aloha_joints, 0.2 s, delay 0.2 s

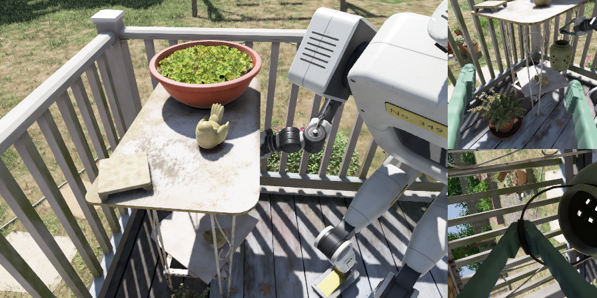R joints -22 17 -4 131 62 -17 -70, 240 -583 619, 55 -74 -38, -28 26 -92, 0. L joints 80 58 -49 115 -40 30 -142, 516 122 818, -2 -97 -24, -97 8 -24, 124. Torso joints 217. Camera 819 101 1386, -48 -59 -64, -77 64 -2
[1.389, 1.018, -0.861, 2.012, -0.696, 0.526, -2.487, 1.00, -0.384, 0.302, -0.076, 2.278, 1.076, -0.295, -1.225, 0.00, 0.217]

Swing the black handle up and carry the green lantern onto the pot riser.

[1.388, 1.018, -0.861, 2.013, -0.696, 0.526, -2.487, 1.00, -0.631, 0.390, -0.173, 2.329, 0.972, -0.102, -1.168, 0.00, 0.218]
